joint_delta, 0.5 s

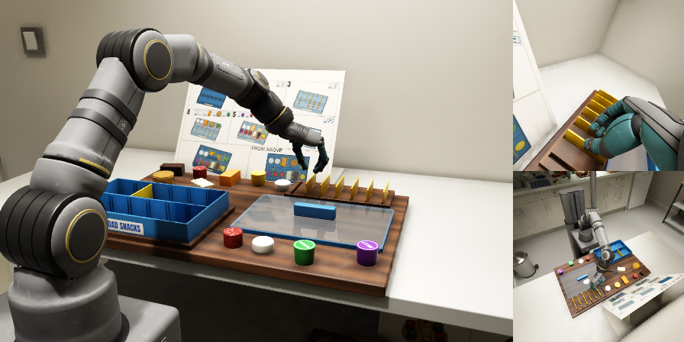R joints 3 37 -8 75 -39 51 109, 614 -178 88, 34 0 -94, -1 -100 0, 13, tips 13 27 105, 17 52 106, 4 52 105. Torso joints 493. Base. Camera -365 -441 406, 88 35 -31, 36 -93 -2

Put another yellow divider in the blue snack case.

R508528511520468466545487t500507500i500491500m500493500
